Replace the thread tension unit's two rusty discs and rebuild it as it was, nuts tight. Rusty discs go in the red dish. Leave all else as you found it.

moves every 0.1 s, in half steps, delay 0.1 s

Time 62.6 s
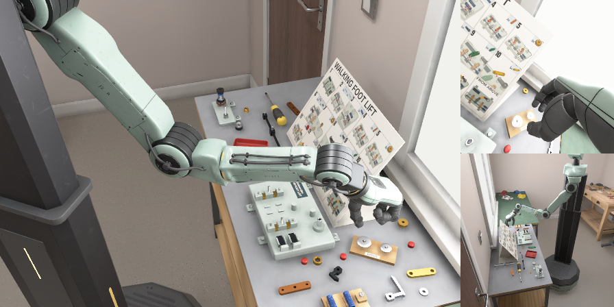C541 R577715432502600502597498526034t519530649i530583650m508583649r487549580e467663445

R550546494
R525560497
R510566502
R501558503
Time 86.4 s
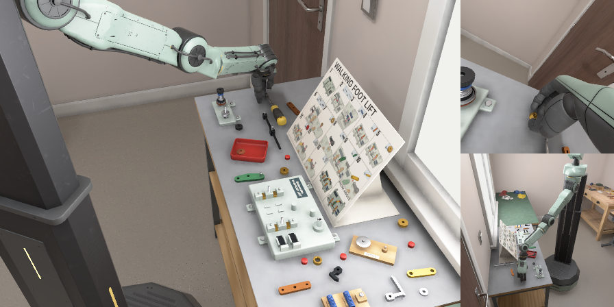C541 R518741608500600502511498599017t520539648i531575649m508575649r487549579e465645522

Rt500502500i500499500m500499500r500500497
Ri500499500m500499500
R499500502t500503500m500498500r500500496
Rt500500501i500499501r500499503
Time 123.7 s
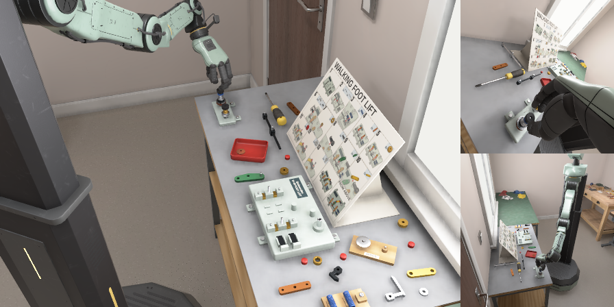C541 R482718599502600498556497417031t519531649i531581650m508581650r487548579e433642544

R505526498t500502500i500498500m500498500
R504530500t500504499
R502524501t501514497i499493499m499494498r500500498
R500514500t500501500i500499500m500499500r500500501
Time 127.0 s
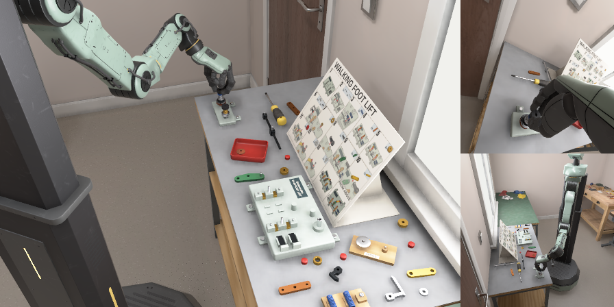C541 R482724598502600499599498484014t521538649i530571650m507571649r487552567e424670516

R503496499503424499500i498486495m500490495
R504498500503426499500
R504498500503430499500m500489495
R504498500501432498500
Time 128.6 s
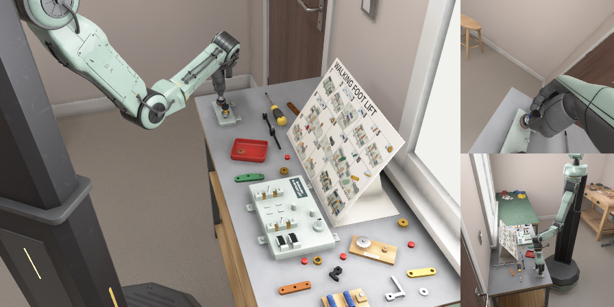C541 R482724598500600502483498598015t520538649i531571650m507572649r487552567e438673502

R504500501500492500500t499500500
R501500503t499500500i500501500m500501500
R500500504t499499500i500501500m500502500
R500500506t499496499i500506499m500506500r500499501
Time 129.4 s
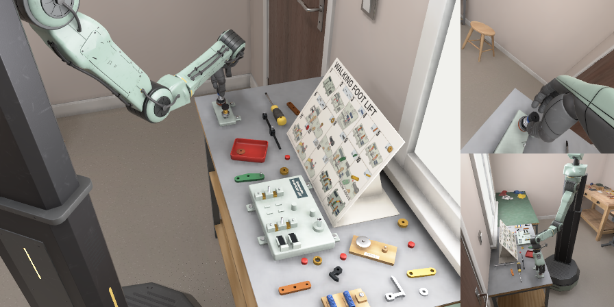C541 R482724601499600503477497597040t520525648i531584650m508584649r487549574e440671505

R497502514t499486499i500510500m500510500r500500504
R498502510t500491500m500506500
R498500506t501500501r500500502
R499498504t501505501
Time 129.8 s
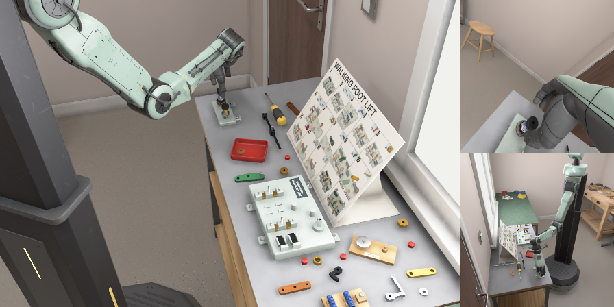C541 R481725604499600503477497597066t519510648i531595650m508595650r487549579e440670507

hold
Rt500504500
Rt500504500
Rt500504500
R503500508t500505500
R510500519
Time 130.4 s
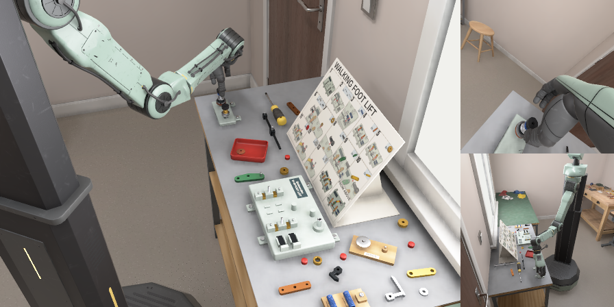C541 R481725604499600503477497597062t520514649i531595650m508595650r487549580e440670507

R513498527t499506500
R509498527t499509500
R499500525t500511500
R487500523t502511500
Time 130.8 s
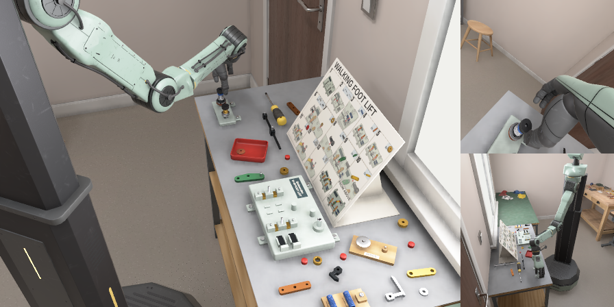C541 R484724608499600503477497597064t516513649i531595650m508595650r487549580e443666511

R479498515t505510500
R474500507
R473502498t508503500
R474504490t508498500
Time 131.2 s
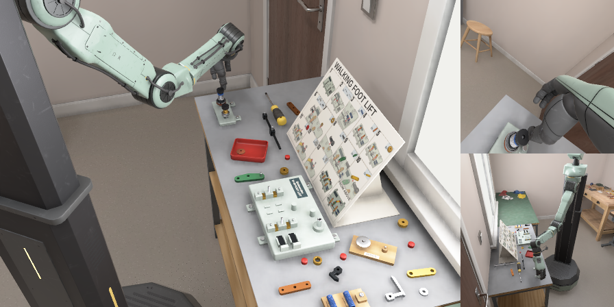C541 R480724612500600503476497597051t516526648i531595650m508595650r487549580e441667512

R479504481t507494500
R489504474t505491501
R501502475t501490501
R511504477t498489501
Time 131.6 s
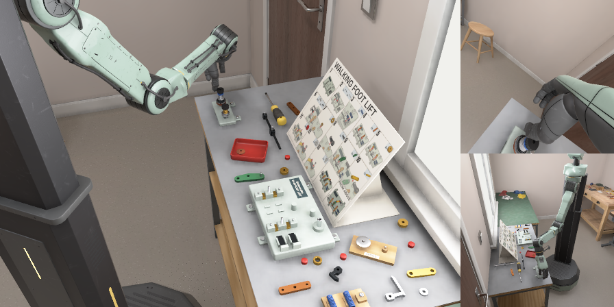C541 R476724608500600503477497597052t525525648i531595650m508595650r487549580e438670508

R520504482t495489501
R527502491t493490500
R528500500t491494500
R526498510t490498499
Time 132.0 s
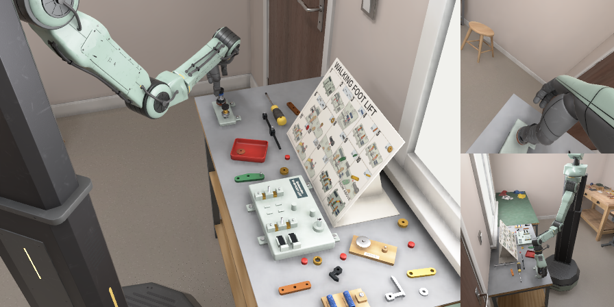C541 R480724605499600503477497597065t526511649i531595650m508595650r487549580e440670508

R519500516t490503499
R511500521t493507499
R501498524t497509500
R490498520t500508500
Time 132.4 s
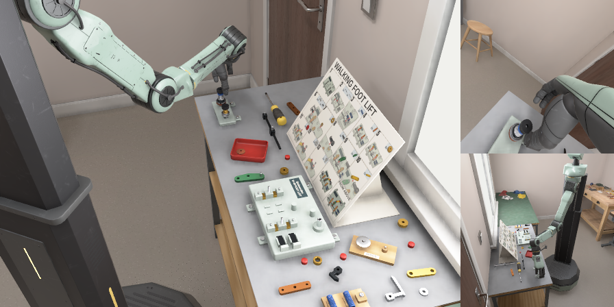C541 R483724608499600503477497597066t514510648i531595650m508595650r487549580e443666511

R481498514t503508501
R476500508t505506501
R475502499t508504501
R472504489t510502501
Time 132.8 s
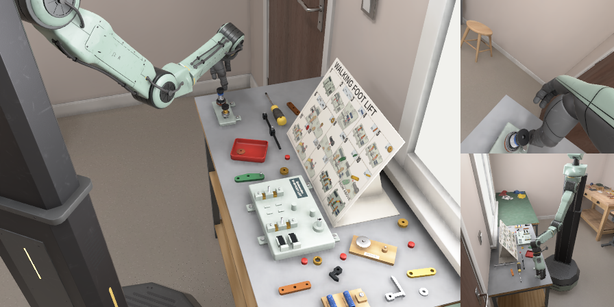C541 R480724612500600503476497597056t511520648i531595650m508595650r487549580e441667512

R478504479t511497501
R487506473t511493501
R498506471t507489501
R510506474t503487501
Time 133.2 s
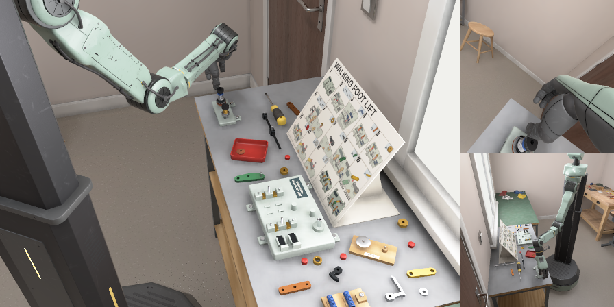C541 R476723609500600503476497597051t524526648i531595650m508595650r487549580e438670508

R521504478t498487500
R529502481t495490500
R525502486t492493500
R513500494t491498500
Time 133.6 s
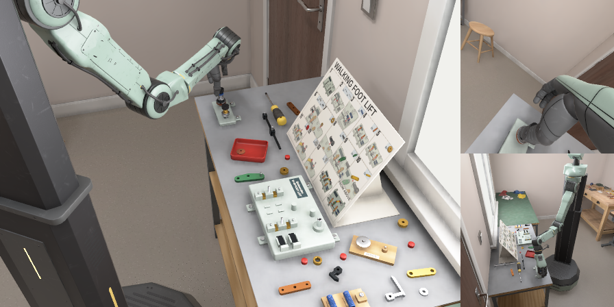C541 R480724604499600503477497597064t525512649i531595650m508595650r487549580e440670506

Rt496503500
Rt498505500
Rt500505500
Rt500504500
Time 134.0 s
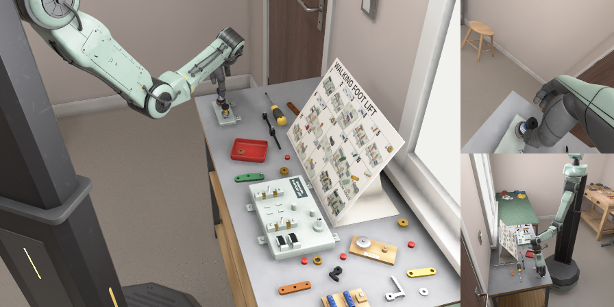C541 R481724604499600503477497597063t519513649i531595650m508595650r487549580e440670507

R501500503t500505500
R507498514
R513498522t500505500
R511498528t500507499
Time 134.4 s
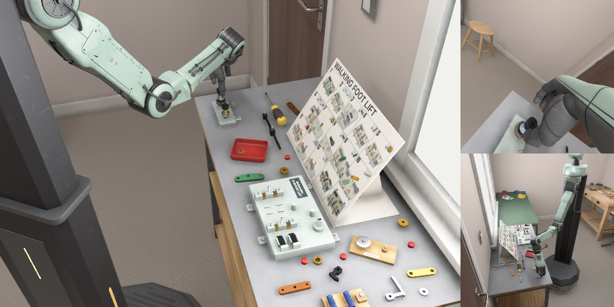C541 R482724605499600503477497597065t520511649i531595650m508595650r487549580e442668509

R504500527t500510499
R493500523t502511499
R484498519t504510500
R476498512t506508500
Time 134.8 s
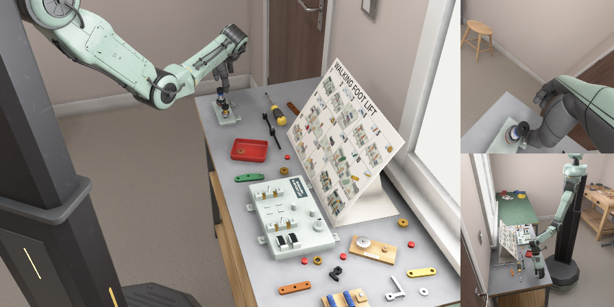C541 R483724610500600503476497597060t515516648i531595650m508595650r487549580e443666512

R471500503t507506500
R471504493t508501501
R476504484t507496501
R485504477t506493501
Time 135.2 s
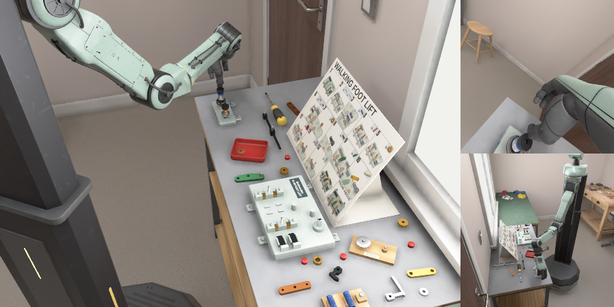C541 R478723611500600503476497597049t520527648i531595650m508595650r487549580e440668511

R495504474t503490501
R506504474t501489501
R513506477t497488501
R525504486t494488501
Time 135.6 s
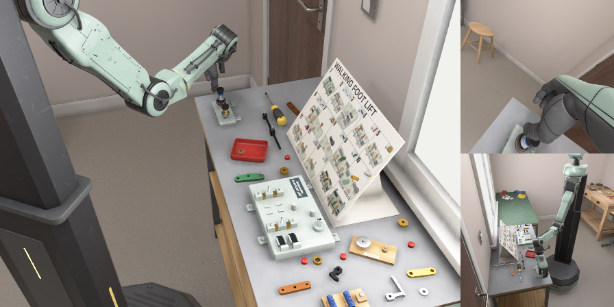C541 R477724607499600503477497597055t527522649i531595650m508595650r487549580e439670507

R528502494t492491500
R528500505t490495500
R525500514t490501499
R516500519t491505499
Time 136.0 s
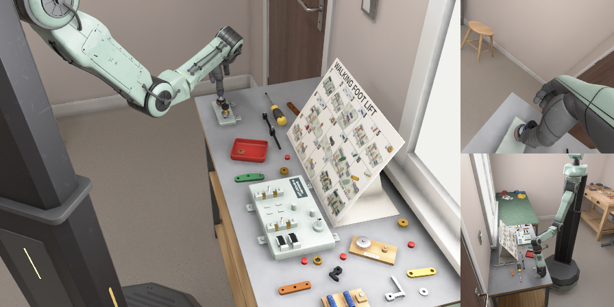C541 R482724606499600503477497597069t522507649i531595650m508595650r487549580e442668509

R505498521t494508499
R494498521t498508500
R487500516t502508500
R480500512t505508501
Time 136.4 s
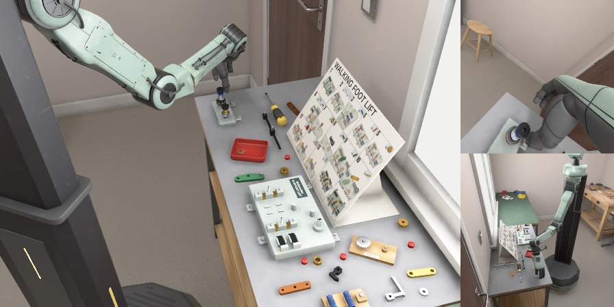C541 R483724610499600503477497597064t512512648i531595650m508595650r487549580e443666512

R475502503t507506501
R472502493t508504501
R474502483t510500501
R482504476t511495501
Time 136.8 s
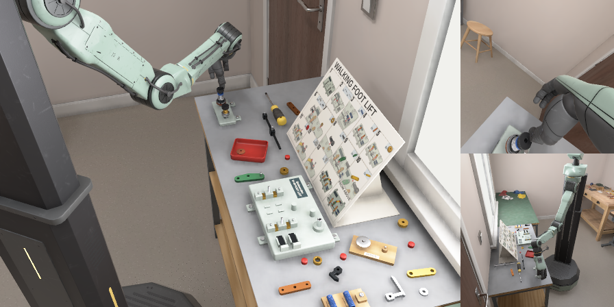C541 R478723611500600503476497597051t514525648i531595650m508595650r487549580e440668511

R492506471t509491501
R507506472t505488501
R518504477t500488500
R527502481t496489500
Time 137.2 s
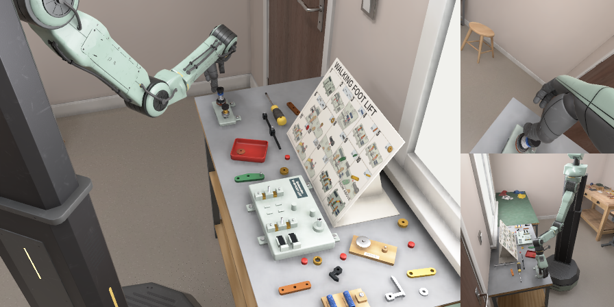C541 R477724606499600503477497597055t528521649i531595650m508595650r487549580e439670507

R528502483t493492500
Rt491495500
Rt492499500
Rt497504500
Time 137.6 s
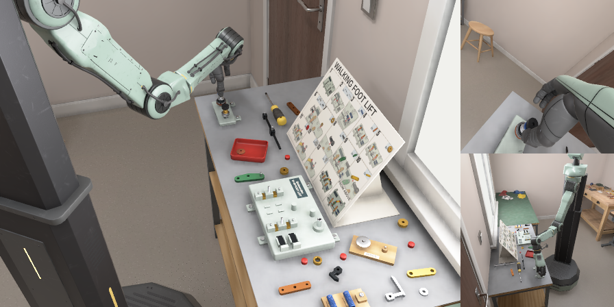C541 R481724604499600503477497597065t521511649i531595650m508595650r487549580e440670507

Rt500505500
hold
Rt501501500m500499500
R503500499500506500500i500496500m500496500
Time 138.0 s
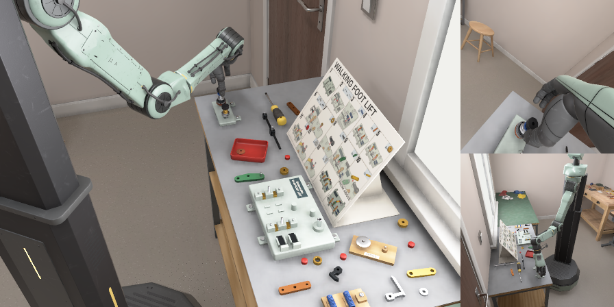C541 R481724604499600503477497597063t519513649i531595650m508595650r487549580e440670507

R503500499500516500500i500493500m500493500
R505498498500534500500i500490500m500490500
R509498493500552500500i500489500m500489500
R509498488500562500500t500502500i500501500m500499500
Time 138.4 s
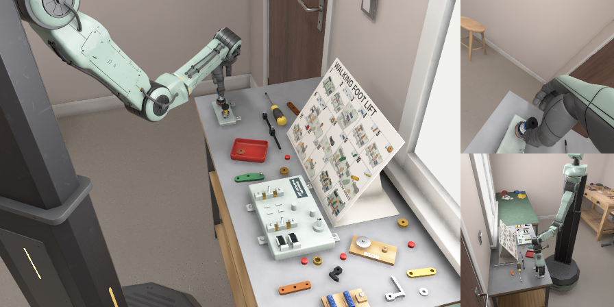C541 R482724603500600503495497600054t519514649i531587650m508587650r487549580e436673503

R507500488500564500500t500508499i500500499m500499499r500500499
R504500491500562500500t500503500i500498500m500497500r500499500
R502502490501560498500t500505500i500496500r500499500
R500502489499560497500t500506500m500496500r500500501
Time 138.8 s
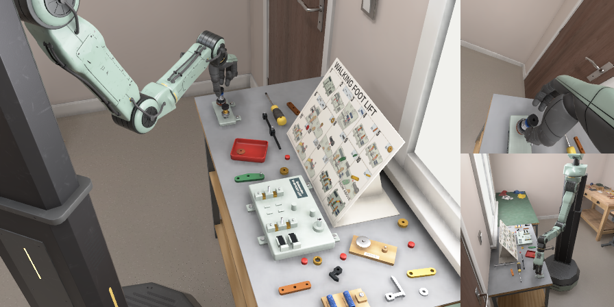C541 R484723601500600503542497591046t519518648i531584650m508583650r487548580e428677498

R497500490498558499500t500509500i500496500m500498500r500501500
R495498491500558500500t500511500
R494500493498560499500t500502500i500499500m500499500
R495500496498564499500t500506499i500497499m500496499r500500498
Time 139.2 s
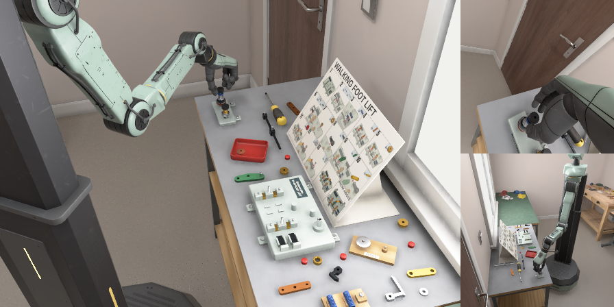C541 R483723599501600503577497564033t520528649i531580650m508580650r487549580e423678499

R496500499498566499500t500501500i500499500m500499500r500499500
R497500501498568499500t500504500m500501500
R500500500498572499500t500500501i500502500m500501500r500500501
R500498500497576501500t500506499i500498499m500498499r500501499
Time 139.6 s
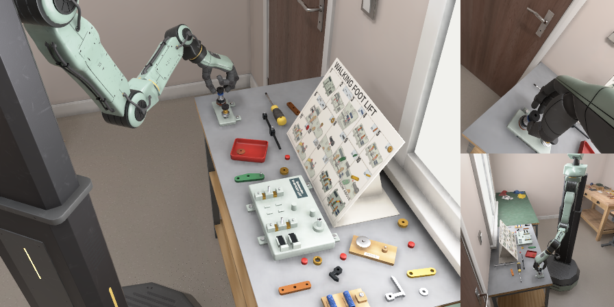C541 R483723598502600502598497518029t520531648i531579650m508579650r487548580e423674509

R498498499497578501500t500502500i500500501m500501500r500501500
R498498499497578501500t500504499i500499500m500499500
R501500498497570501500t501507499i500498500m500497500r500500497
R500500500497560501500t500500501i500501500m500501501r500499500
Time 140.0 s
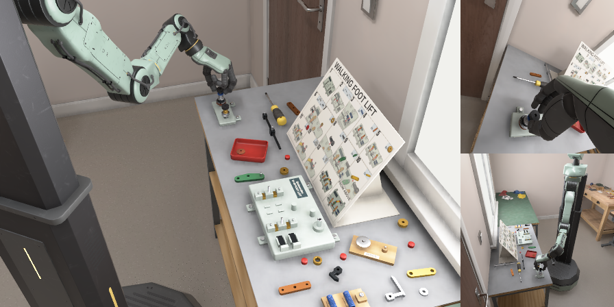C541 R482723598502600500592498461026t520534648i531579650m508578649r487549579e426663526

R500500500497554501500t500499501i500501501
R502500501497544501500r500500502
R502500501499530502500t500501500i500499500m500499500
R500500500499516502500t500505500i500495500m500494500
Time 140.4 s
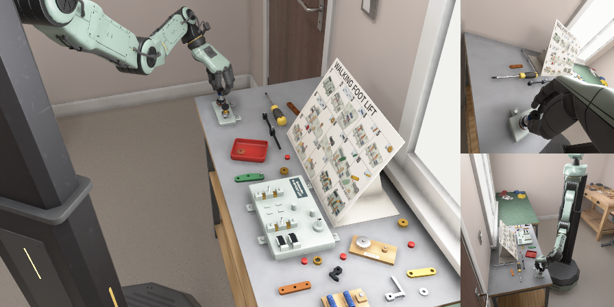C541 R483723598502600499572497430027t520533649i531579650m508579650r487548579e430651538

Rt500506500i500493500
Rt500502500i500497500m500498500
Rt500505498i500499499m500500499r500500499
Rt501510497i499498498m500498498r500500497
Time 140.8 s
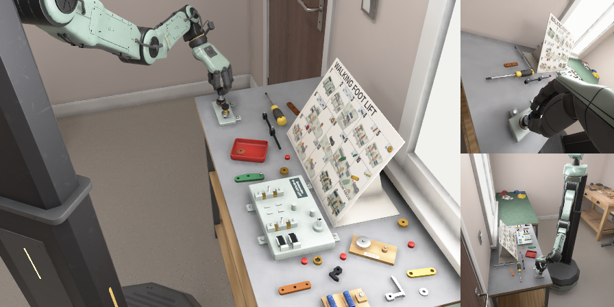C541 R482723598501600498569498427020t520535649i531574650m508575650r487549579e431649539

Rt501515495i499496498m500495497r500500496
R501498498500492500500t501514496
R501496496500480500500t501514496i500495499r500500497
R501496496501464498500r500500497
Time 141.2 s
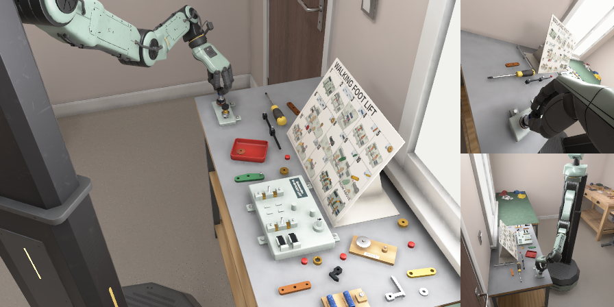C541 R482724598501600498574498432017t520538648i530573649m508573649r487549575e430652536

R501494496501450498500r500500497
R501494496500442500500r500501497
R501496498500432500500r500501497
R503496499501422498500
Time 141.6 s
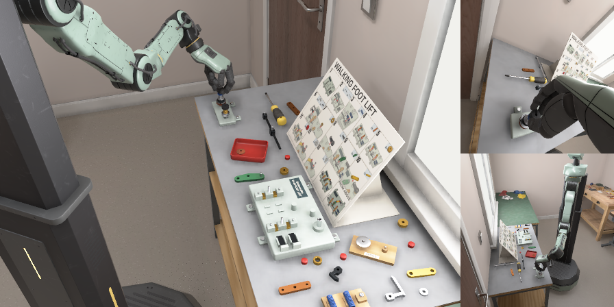C541 R482723598501600499595498469016t521538648i531573649m508573649r487549571e425666522

R503496499503420499500t499513496r500501497
R503496499503422499500
R504496500503426499500
R504496501503430499500r500501498
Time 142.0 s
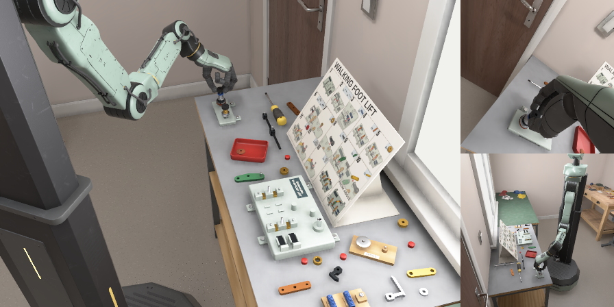C541 R482724598502600500596498526016t521537648i531572649m508573648r487550569e423675506

R504496501503432499500
R504496501503434499500
R504496501503438499500
R504496501503440499500
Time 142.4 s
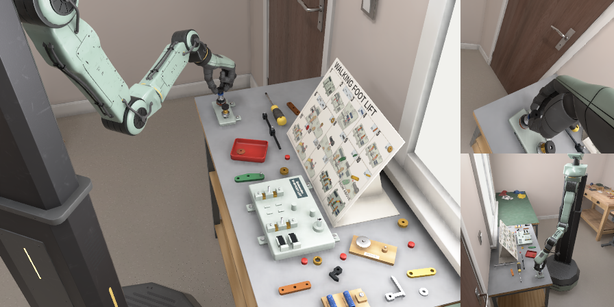C541 R482723598501600501573498569016t521537648i531572649m508573648r487551567e424678498

R504496501503440499500
R504496501502440501500
R503496503500440500500
R503496503501438498500
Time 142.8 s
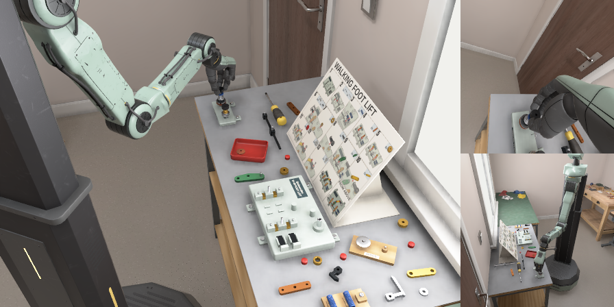C541 R482723598501600502536498593016t521537648i531572649m508573648r487551567e428678497

R503496503502438501500
R503496503502436501500
R502496501502434501500
R502496501502430501500
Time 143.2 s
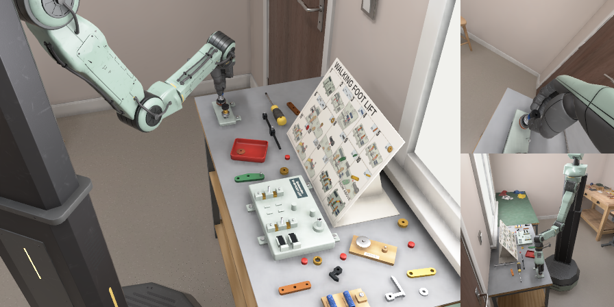C541 R482723598500600502489498599016t521538648i531572649m508573648r487551567e437674501

R501496503500426500500
R499494502500426500500t498513496m500496499
R499494502502426501500
R497492501501432503500
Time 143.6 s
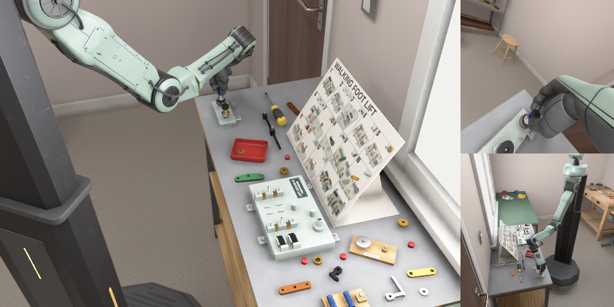C541 R482723598499600502439497579016t520538648i531573649m508573649r487551567e449664512

R497492501499458502500
R497496501500484500500
hold
hold
